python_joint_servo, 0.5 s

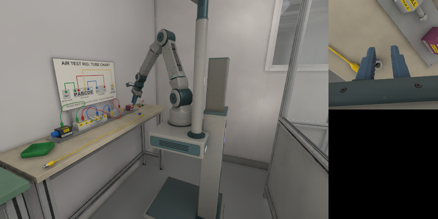R joints 32 18 14 123 9 18 96, 526 -142 121, 40 -1 -92, 76 -55 34, 23. Torso joints 468. Base. Camera -229 847 376, 42 -87 -25, -90 -43 -1
arm.servo_j([0.560, 0.309, 0.238, 2.144, 0.165, 0.311, 1.668])
arm.gripper.move(0.023)
torso.move(0.468)
base.move(0.000, 0.000, 0.000)

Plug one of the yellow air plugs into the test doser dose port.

arm.servo_j([0.285, 0.331, 0.006, 2.138, -0.214, 0.428, 1.789])
